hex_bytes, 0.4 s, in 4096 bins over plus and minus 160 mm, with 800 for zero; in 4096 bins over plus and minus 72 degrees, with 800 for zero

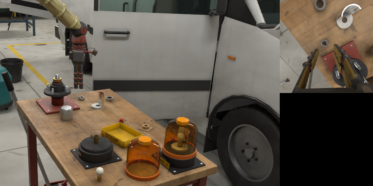R -272 624 1774, 1 100 1, 5 0 -100, 48. Camera 723, 2 35 94, 100 -7 0

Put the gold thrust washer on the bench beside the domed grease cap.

5D89E14328027F880096D
